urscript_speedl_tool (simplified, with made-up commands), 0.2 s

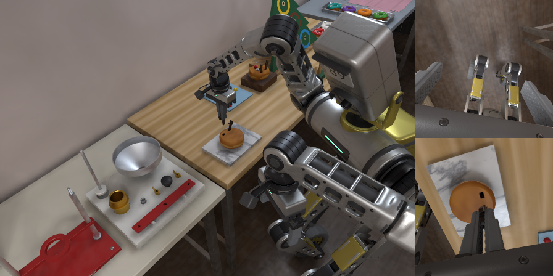R -15 761 953, 0 100 1, -70 0 72, 5. L 100 627 407, 0 100 0, -35 0 94, 110. Base. Camera 909, -6 67 74, 100 9 0

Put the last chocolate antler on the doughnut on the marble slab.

right: speedl(in_tool([0.006, -0.015, 0.044, 0.01, 0.00, -0.14]), a=5)
right: rq_move(241)
left: speedl(in_tool([0.000, 0.000, 0.000, 0.00, 0.00, 0.00]), a=5)
left: rq_move(0)
set_base([0.000, 0.000, 0.00])
